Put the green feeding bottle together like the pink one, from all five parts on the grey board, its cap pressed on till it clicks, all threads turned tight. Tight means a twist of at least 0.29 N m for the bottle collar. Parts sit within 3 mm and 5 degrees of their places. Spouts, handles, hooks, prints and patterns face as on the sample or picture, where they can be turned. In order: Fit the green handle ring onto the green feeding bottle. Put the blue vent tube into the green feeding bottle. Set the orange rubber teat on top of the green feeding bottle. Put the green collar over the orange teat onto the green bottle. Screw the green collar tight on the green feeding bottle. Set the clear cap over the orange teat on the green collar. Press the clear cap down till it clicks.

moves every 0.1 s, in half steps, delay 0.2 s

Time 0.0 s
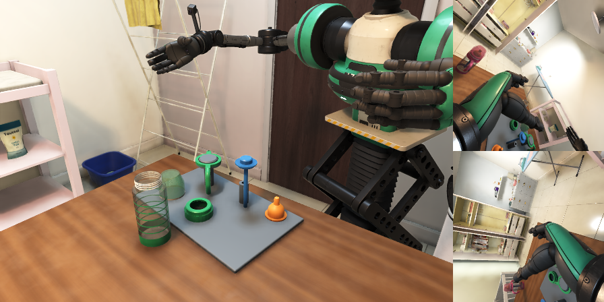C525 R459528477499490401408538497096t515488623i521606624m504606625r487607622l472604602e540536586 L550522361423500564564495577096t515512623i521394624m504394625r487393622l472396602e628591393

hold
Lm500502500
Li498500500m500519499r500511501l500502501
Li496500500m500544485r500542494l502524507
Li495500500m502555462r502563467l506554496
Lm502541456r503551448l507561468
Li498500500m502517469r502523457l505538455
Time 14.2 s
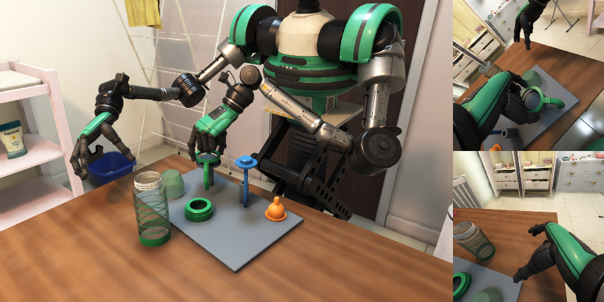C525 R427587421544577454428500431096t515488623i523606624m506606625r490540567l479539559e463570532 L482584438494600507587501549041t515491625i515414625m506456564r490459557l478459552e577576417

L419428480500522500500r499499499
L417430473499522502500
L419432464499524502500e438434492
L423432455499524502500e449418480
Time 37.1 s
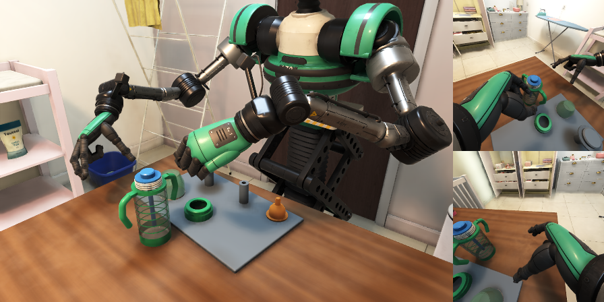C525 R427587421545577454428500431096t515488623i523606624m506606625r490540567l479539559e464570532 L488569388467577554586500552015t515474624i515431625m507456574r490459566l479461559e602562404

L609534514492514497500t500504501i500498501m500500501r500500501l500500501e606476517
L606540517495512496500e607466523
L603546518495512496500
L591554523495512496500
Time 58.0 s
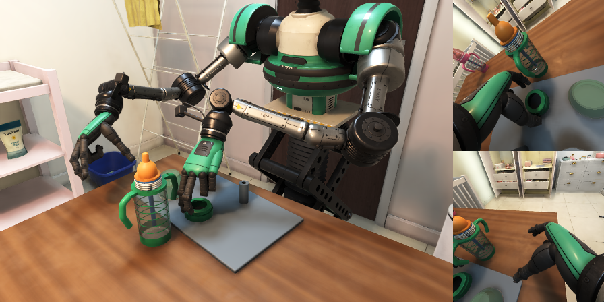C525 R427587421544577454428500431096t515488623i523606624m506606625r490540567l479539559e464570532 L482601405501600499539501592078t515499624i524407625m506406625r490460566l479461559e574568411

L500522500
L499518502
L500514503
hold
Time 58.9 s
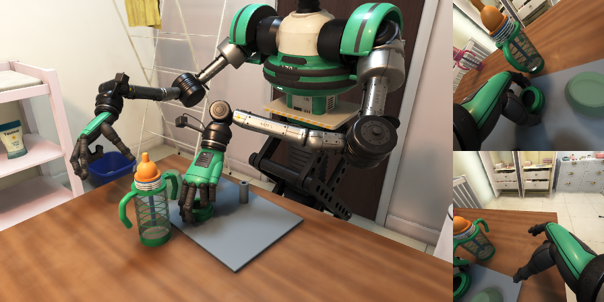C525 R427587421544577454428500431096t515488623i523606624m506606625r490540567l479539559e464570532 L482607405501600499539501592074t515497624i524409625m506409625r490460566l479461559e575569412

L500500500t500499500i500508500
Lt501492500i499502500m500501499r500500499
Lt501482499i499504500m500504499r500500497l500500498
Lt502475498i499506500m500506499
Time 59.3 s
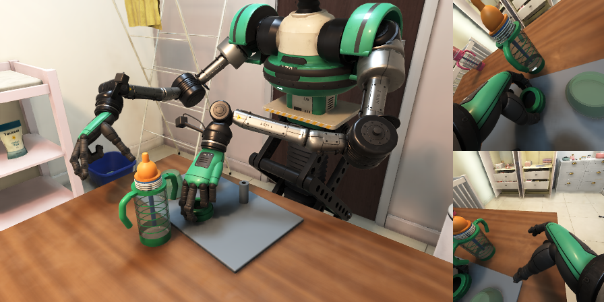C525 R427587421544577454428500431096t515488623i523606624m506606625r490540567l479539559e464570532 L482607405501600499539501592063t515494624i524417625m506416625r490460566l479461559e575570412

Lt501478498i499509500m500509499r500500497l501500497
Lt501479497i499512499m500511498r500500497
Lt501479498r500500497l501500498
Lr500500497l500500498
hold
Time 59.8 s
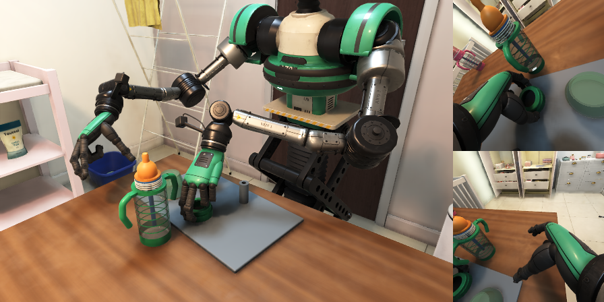C525 R427587421544577454428500431096t515488623i523606624m506606625r490540567l479539559e464570532 L482607405501600498539501592061t515491624i524415625m506415625r490460561l479461555e575570412

Lr500500497l500500498
R502502497t500503501i500494501m500497500 L501498498
R514510488497500498500t500508501i500492501m500492500 L504484495500498500500r500499498l500499498
R529522472495500493500t500510501i501493501m500490500 L507466488500496500500
R549540454490500490500t500505500i501496500m500495500 L514446470500490500500
R563550440486500486500t500501500i500499500m500499500 L518432451500486500500r499499499l500499499e504470475
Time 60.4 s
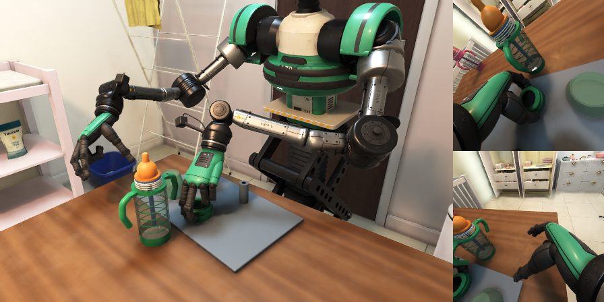C525 R429588419545576453428500431091t515493624i523598625m506601625r490540567l479539559e465571531 L482605404501600499538501592061t515491624i524415625m506415625r491460558l479460553e575569412

R572558434484500485500t500508501i500495500m500496500r500500498l500500499 L522422436500484500500
R569558435484502485500t500502500i500499500m500498500r500500499l500500501 L522414430500482500500
R555550446489502489500l500500501 L516410434501482498500r500498499l500499499
R541536461493500492500l500500501 L509406436498482499500
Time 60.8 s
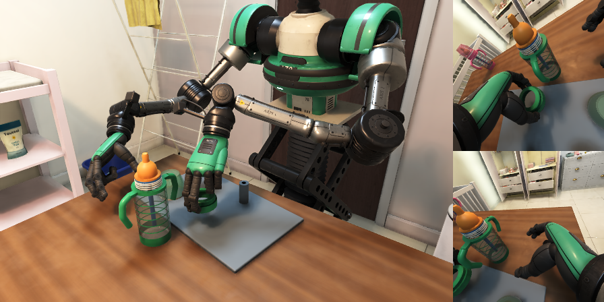C525 R443599405553565445428500431078t515501625i524594626m506595625r490540566l479539559e472576525 L486589393501600499528501596061t515491624i524415625m506415625r490459557l478459552e575563407

R522518479497500498500 L500404444498482499500
R508508493t500499500 L491402450498482499500
L478400460500482500500e445436495
L464400472500482500500
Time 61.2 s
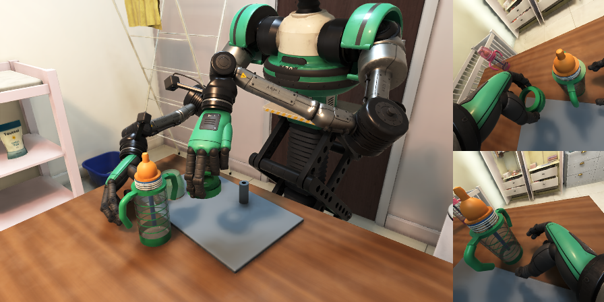C525 R449604400555561443428500431081t515499624i524595626m506595625r490540566l479539560e476578521 L487573382501600499517501599061t515491624i524415625m506415625r490457556l478458551e570554404

L447406486500482500500
L433420504498482499500
L426448520498484499500e422428538
L425476530497486500500e433432539
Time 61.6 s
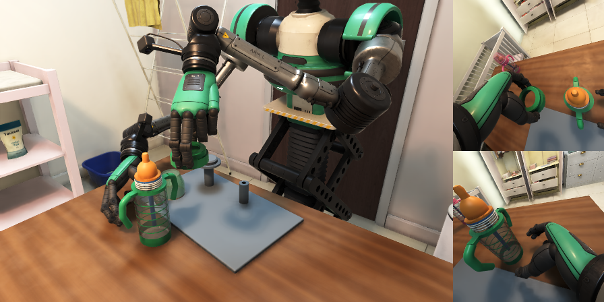C525 R449604400555562443428500431082t515498624i524595626m506595625r490540566l479539560e476578521 L479553377501600500504500600061t515491624i524415625m506415625r490457556l478458551e555540408

L433508534499486502500e445452541
L443536534499486502500e451480546
L459566526500488500500
L472582519499490502500
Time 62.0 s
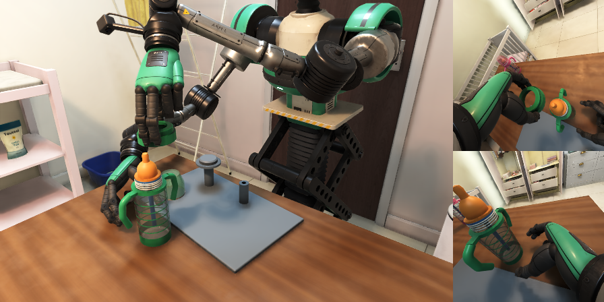C525 R449604400555562443428500431082t515498624i524595626m506595625r490540566l479539560e476578521 L465550383501600500494500600061t515491624i524415625m506415625r490457556l478458551e543530416

L487580510
L495560506
L500532500502500501500
hold
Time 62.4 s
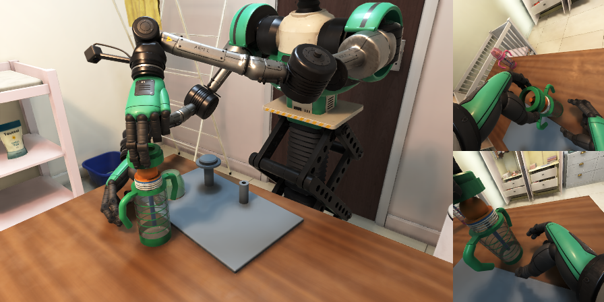C525 R449604400555561443428500431082t515498624i524595626m506595625r490540566l479539560e476577521 L460566386501600499488501599061t515491624i524415625m506415625r490457556l478458551e540536420

L502500501
hold
hold
hold
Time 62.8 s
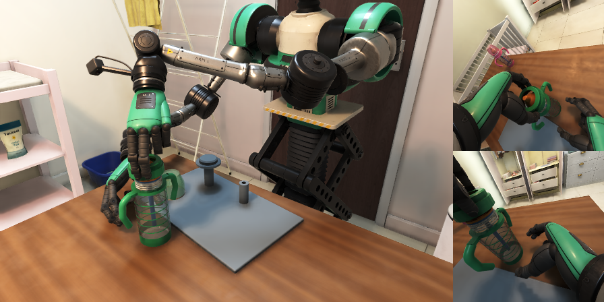C525 R449604400555561443428500431082t515498624i524595626m506595625r490540566l479539560e476577521 L460568386501600500488500599061t515491624i524415625m506415625r490457556l478458551e540537420

R509504492e494496498 Lt501474496i499513499m500512498
R519510482e489492494 L503500500500500503500t502464492i499518498m500517497
R525514474e490488490 L503504500t503463492i499519498m500518497
R527514473e494486485 L503510500t503462491i498520497m500519496
R528512471e496484482 L500510500
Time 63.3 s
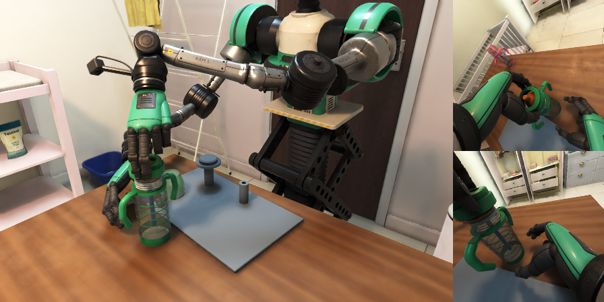C525 R451606398555562443428500431082t515498624i524595626m506595625r490540566l479539560e474576520 L460568386500600500488500599060t514490624i524415625m506415625r490457556l478458551e541538419

R529512472t500503500i500498500m500497500e496486482 L500510500
R527510475t500506500i500495500m500495500e498488480 L500510500
R522508479t500508500i500493500m500493500e500492484 L500512500
Rt500511500i500489500m500489500 L500512500
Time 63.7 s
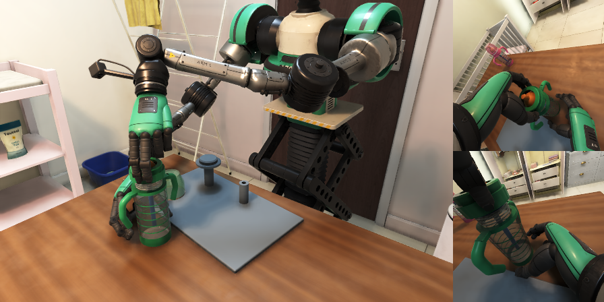C525 R457608392555562443428500431079t515500624i524594625m506594625r490540566l479539560e474573517 L460570386500600500488500599060t514490624i524415625m506415625r490457556l478458551e541539419

R505502497t500512500i500488500m500488500 L502512501
Rt500511500i500488500m500488500 L500506500
Rt500507500i499498500m500498499 L500502500
Rt501521498i499492499m500493498r500501498l500500498
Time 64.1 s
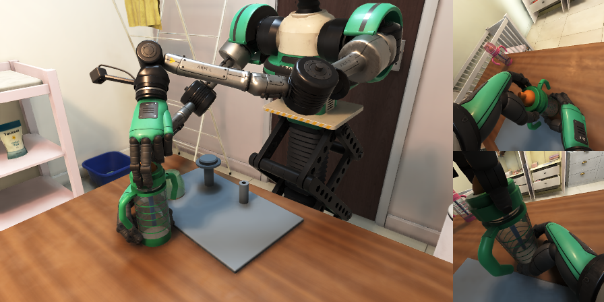C525 R458609390554561443428500431061t515507624i524584626m506584626r490540566l479539560e474573515 L460573386500600500488500599060t514490624i524416625m506415625r490457556l478458551e542540419

Rt502535494i498486498m500486496r500500497l501500497
Rt502537492i499482498m500483496r500500497
Rt502538492i498480498m500481496r500500497l501501497
Rr500500497 Lt505462491i498520498m499519496
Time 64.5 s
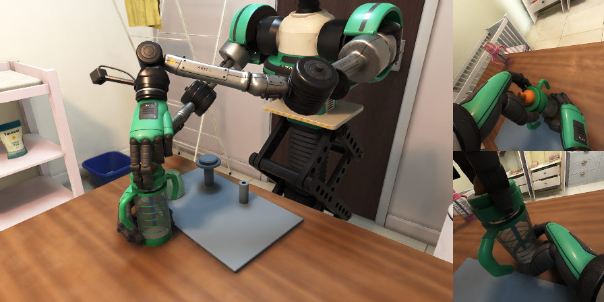C525 R459609390555562443428500431060t516510624i524584625m506584625r490540563l479539558e474573515 L460573386500600500488500599060t514490624i524416625m506415625r490457556l478458551e542540419

R497498500l500500498
R497500500r500500497l500500498
R497500500
Rr500501497l500501498
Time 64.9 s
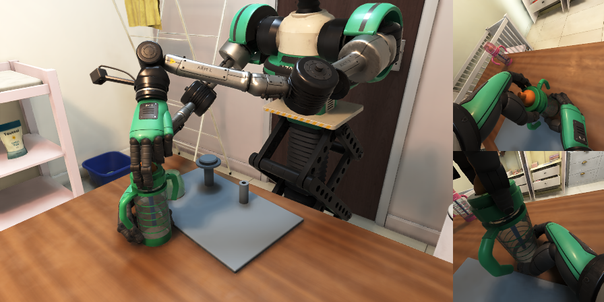C525 R459609390555562443428500431059t515510625i524584626m506584625r490540560l479540555e474573515 L460573386500600500488500599060t515490624i524415625m506415625r490457556l478458551e542540419

hold
hold
Rr500501499l500501498 L500502500500512500500t502466493i499518498m500516497
L499502502500528500500t502469495i499516499m500515498
L500502500500564500500t501472495i499515499m500513498e556520452
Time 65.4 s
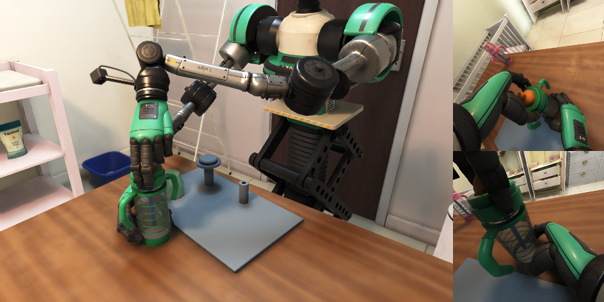C525 R459609390555561443428500431059t515510625i524584626m506584625r490541557l478541552e474573515 L460573386500600500488500599060t516490624i524415625m506416625r490457556l478458551e542540419

Rt502538491r499501499 L502502501499596502500t501473496
L503502502500616503500t501475496i499514499m500512498
L503502502500620503500t500476497
L502502501502622501500e570508463
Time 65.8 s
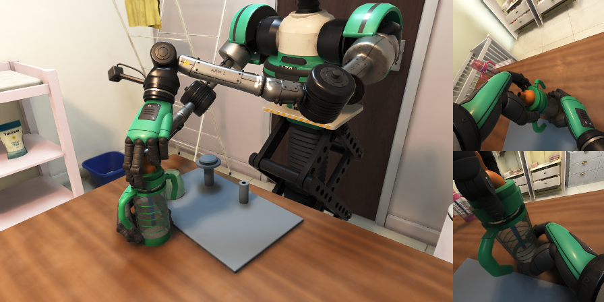C525 R458609390555562443428500431059t515510625i524584626m506584625r490542556l478542551e473573515 L460573386500600500545500589060t516490624i524415625m506415625r490457556l478458551e555545409

L502502501499622502500t500477497i499513499
L502502501500618503500
L501502498500616503500m501511498
L500502497502612501500
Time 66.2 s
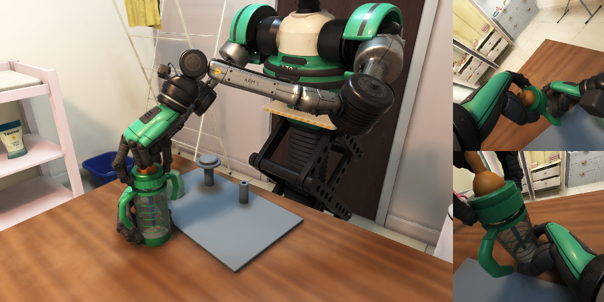C525 R458609390554562443428500431059t515510624i524584626m506584625r489542556l478542551e474573516 L460573386500600500593500537060t515490624i524415625m506415625r490457556l478458551e565546403

L500502497500610500500t501480498i499511500m500510499
L498502499500590503500t500491500i499505500m500505500
L500502500500560503500t500501500i499500500m499500500
L500502500500522500500t500501500i500499500m500499500
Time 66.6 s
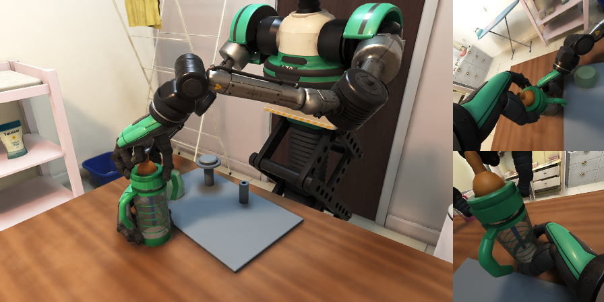C525 R458609390555562443428500431059t515510624i524584626m506584625r489542556l478542551e474573515 L460573386500600501590500457061t515491624i524415625m506415625r490457556l478458551e554540408

L500502500498490499500t500501500i500498500m500498500
L500500500498452499500t500502500i500498500m500498500
L502500501500416500500t500504500i500496500m500496500
L502498504502394501500t500505500i500496500m500495500r500500503l500502504
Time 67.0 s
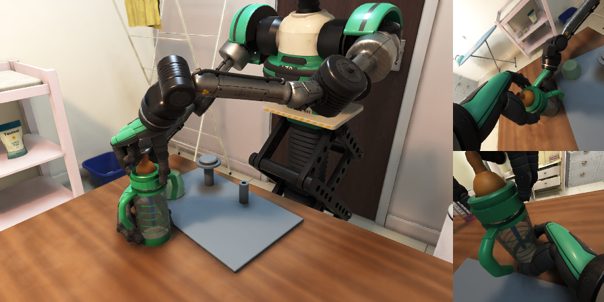C525 R458609390555561443428500431059t515510624i524584626m506584625r489542556l478542551e474573515 L460574386501600500591499459066t515493624i524412625m506412626r490457556l478458551e555541408

L502498504502386501500i500497500m500497500r500501504l500501503e546534487
L499498504503384500500t500501500i500499500m501500500r500502507l501502506
L498500503503382500500i500501500m500501500r500501504l501500503
L496500502501382498500m500501500r500499503l500500503
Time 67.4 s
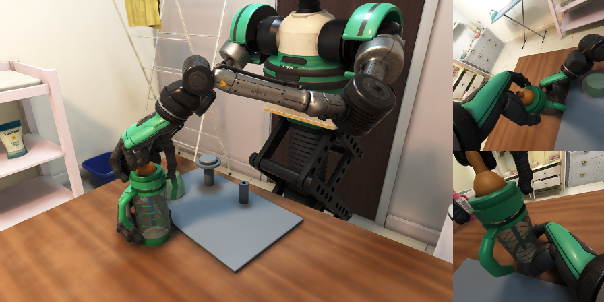C525 R458609390555562443428500431059t515510624i524584626m506584625r489542556l478542551e474572515 L461574386500600500597500523074t515497624i524408625m506408626r490458559l478459554e565548404

L497500500501380498500r500500502l500500502
L497500500500380497500e421474542
L497500500500378497500
L498498499500398497500t501494500i500505500m500505500r500501502l501501502
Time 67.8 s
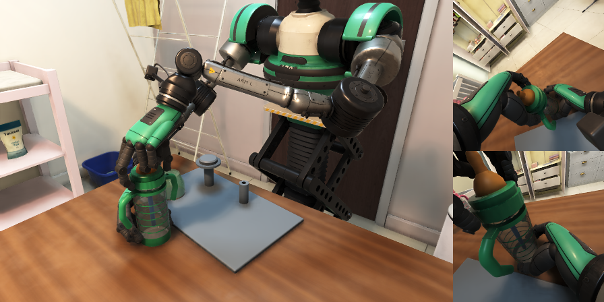C525 R458609390555562443428500431059t515510624i524584626m506584625r489542556l478542551e474572515 L460574386499600501550500586073t514497624i524409625m506409626r490459564l478460558e555546410

L499498502500430497500t501489500i500511500m500511500
Lt500488500i500512500m500512500
L502498501498502499500t500501500i500503500
L502500501500542500500t501492500m500502499r500500499l500500499e536510467
